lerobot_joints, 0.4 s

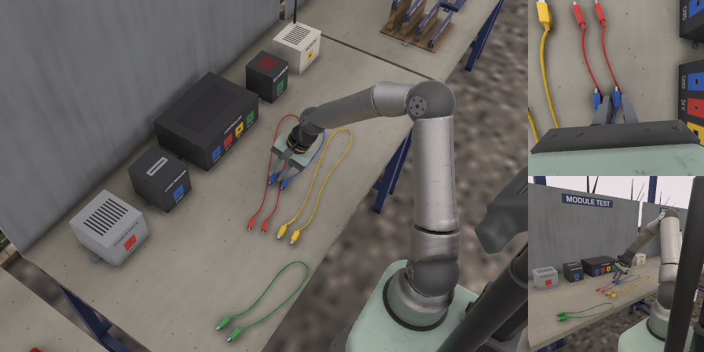R joints 53 35 37 109 9 33 -129, 545 -128 38, 29 34 -90, 94 9 33, 20. Torso joints 449. Camera 73 654 1217, 34 -51 -79, -83 -56 1
{"j1.pos": 53.3, "j2.pos": 35.5, "j3.pos": 36.6, "j4.pos": 109.3, "j5.pos": 9.0, "j6.pos": 33.3, "j7.pos": -129.4, "grip.pos": 18, "t1.pos": 448.5}

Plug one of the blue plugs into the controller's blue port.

{"j1.pos": 55.3, "j2.pos": 36.8, "j3.pos": 38.0, "j4.pos": 111.6, "j5.pos": 9.7, "j6.pos": 29.2, "j7.pos": -132.0, "grip.pos": 18, "t1.pos": 448.5}
